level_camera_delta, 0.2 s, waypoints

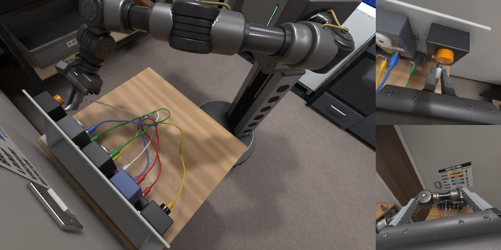R 23 155 673, -36 7 -93, -93 8 37, 110. L -277 560 365, -42 77 -47, -75 0 67, 14. Base. Camera 699, 12 86 49, 99 -14 0

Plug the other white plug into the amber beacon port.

R500500499 L491500491500500500487 B501500500
